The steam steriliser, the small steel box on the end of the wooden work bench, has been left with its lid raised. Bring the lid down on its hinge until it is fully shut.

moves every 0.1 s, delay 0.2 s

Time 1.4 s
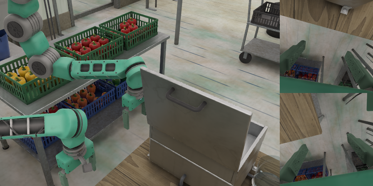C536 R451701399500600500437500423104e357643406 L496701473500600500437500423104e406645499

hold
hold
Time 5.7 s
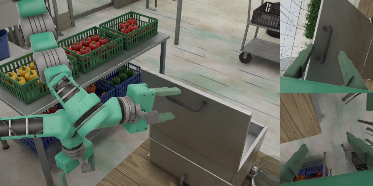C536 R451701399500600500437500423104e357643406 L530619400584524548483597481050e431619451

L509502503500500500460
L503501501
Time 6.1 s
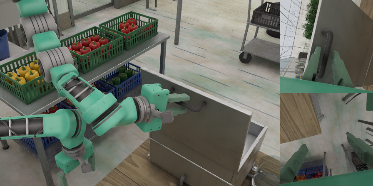C536 R451701399500600500437500423104e357643406 L535620402584524548483597481014e433619451

hold
L502500503499500501500e501498502
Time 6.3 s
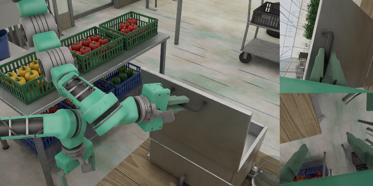C536 R451700399500600500437500423104e357643406 L535619402584524548483597480012e433619451

L506498508497500502500e502498505
Re500498500 L513496517495500503500e504500509
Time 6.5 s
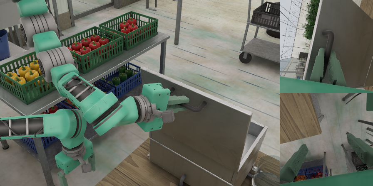C536 R451701399500600500437500423104e357643406 L535619402584524548483597480011e433619451

L519495524494500505500
L526495532492500506500
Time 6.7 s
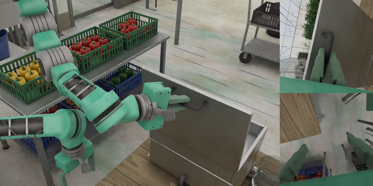C536 R451701399500600500437500423104e357642406 L537618405584529547481595477011e434618453

L531498538491500508500
L535502543489499509500
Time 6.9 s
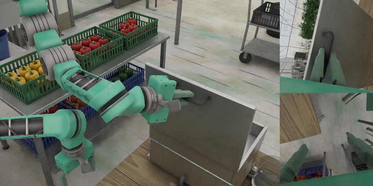C536 R451701399500600500437500423104e357642406 L542617411582535545476593472011e436619456

L535507544489499509500
L535512542489499509500
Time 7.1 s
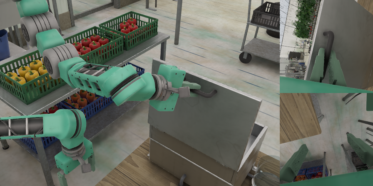C536 R451701400500600500437500423104e357642406 L547617417580541543472590466011e439619460

L533517541489500509500
L533522540489500509500
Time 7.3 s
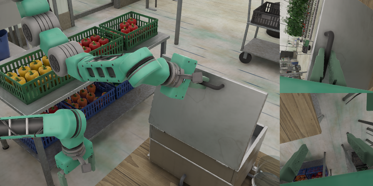C536 R451701400500600500437500423104e357642406 L555618426577550539466585459011e442619463

L531526538490500509500
L529531535490500509500
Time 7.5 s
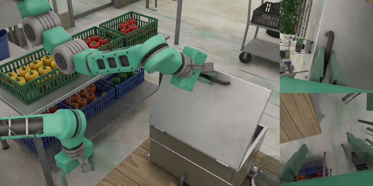C536 R451701400500600500437500423104e357642406 L561622434574558534460578452011e446619467

L527534533489500509500
L525539530489500509500
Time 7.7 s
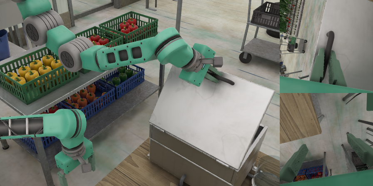C536 R451701400500600500437500423104e357642406 L568628442569566530455572446012e450619471

L524542528489500509500
L520543523490500509500
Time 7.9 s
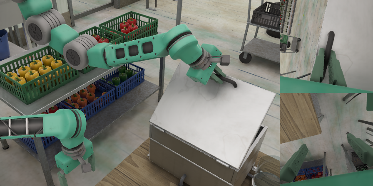C536 R451701400500600500437500423104e357642406 L574637450563574523450562439012e453618475

L517543519490500508500
L513540514491500507500
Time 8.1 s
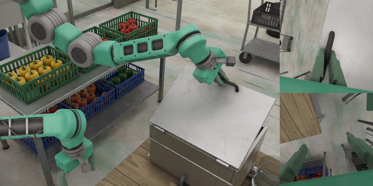C536 R451701400500600500437500423104e357642406 L578644454560578518447555436012e456618478

L510536511493501506500
L508532508494501506500
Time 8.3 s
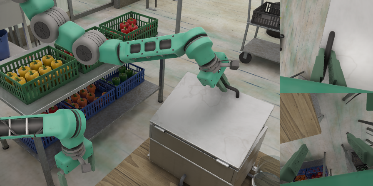C536 R451701400500600500437500423104e357642406 L581653458555583512444547432011e459617481

L506529506495500505500
L504522503496500503500
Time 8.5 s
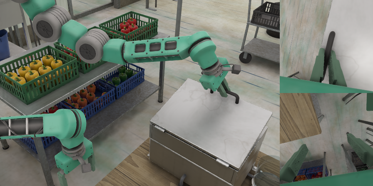C536 R451701399500600500437500423104e357642406 L583662460550587507441539429011e461617482

L504517502497501502500
L503513501498501502500
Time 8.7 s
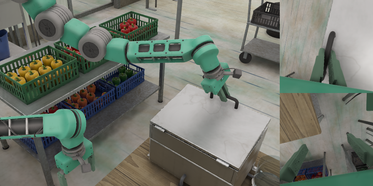C536 R451701399500600500437500423104e357642406 L583666461548588504441536428011e462616483

L502508501498501501500
L502504500
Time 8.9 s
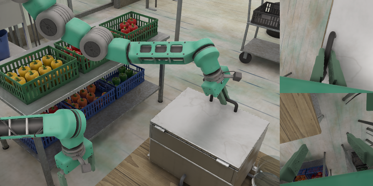C536 R451701400500600500437500423104e357642406 L584670461546589502440532427011e464615484

hold
hold
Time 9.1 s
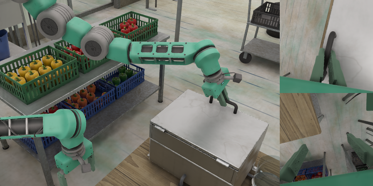C536 R451701399500600500437500423104e357642406 L584670461545589501440532427011e463615484

hold
L501503501500500500540
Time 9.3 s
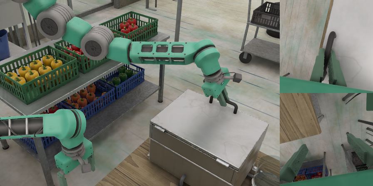C536 R451701399500600500437500423104e357642406 L584670461545589501440531427011e463615484

L501502501500500500540
L500501501500501500540
L500500500500501500540
L499498500500501500540
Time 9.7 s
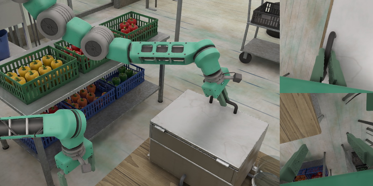C536 R451701399500600500437500423104e357642406 L584670461545589501440531427011e463616484

L498495500500500500540
L494489500500500500540
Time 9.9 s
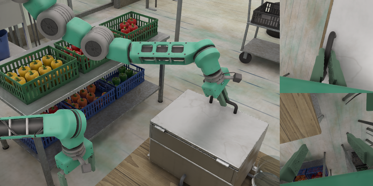C536 R451701399500600500437500423104e357642406 L584670461545589501440531427011e463616484

L489482501500500501540
L482473501500501500540
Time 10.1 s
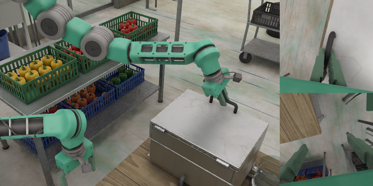C536 R451700399500600500437500423104e357642406 L584669461546589501440532427012e463616484

L476467501500501500540
L469464502500500500540
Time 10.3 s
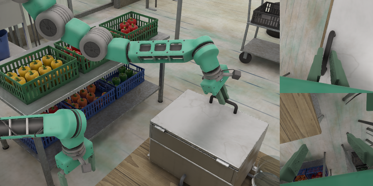C536 R451701400500600500437500423104e357642406 L581665462545589501440531427026e460618485

L466464503500500501540
L468471503501500501540
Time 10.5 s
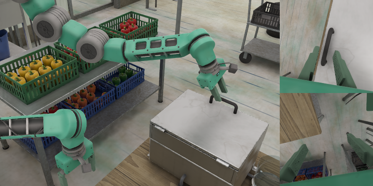C536 R451701399500600500437500423104e357642406 L574656462546589500440532427048e456621485

L472477502501500501540
L480486502500500501538
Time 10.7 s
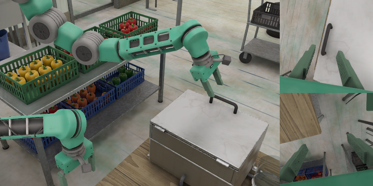C536 R451701399500600500437500423104e357642406 L569651462546589500439532427061e452623486

L487491501
L494497501
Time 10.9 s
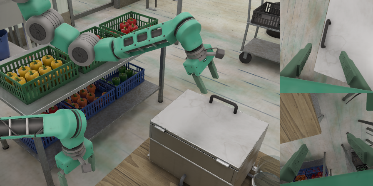C536 R451701399500600500437500423104e357642406 L563646463546589501439532427084e449624486

hold
L500499500
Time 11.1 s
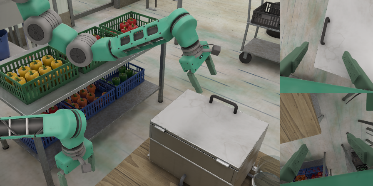C536 R451701399500600500437500423104e357642406 L561645463545589500439531427102e448624487

hold
L500500500
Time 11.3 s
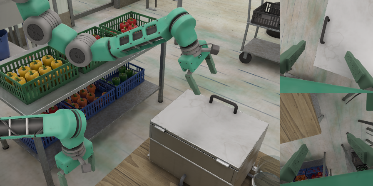C536 R451701399500600500437500423104e357642406 L561645463545589501439531427104e448624487

hold
hold
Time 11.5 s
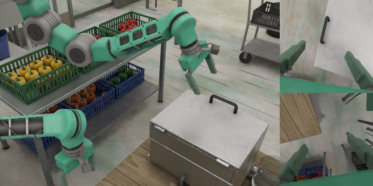C536 R451701399500600500437500423104e357642406 L561645463545589501439531427104e448624487

hold
hold
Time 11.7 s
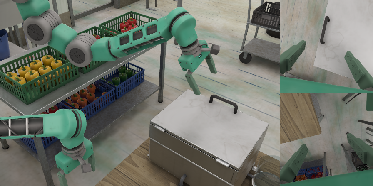C536 R451701399500600500437500423104e357642406 L561645463545589501439531427104e448624487

hold
hold
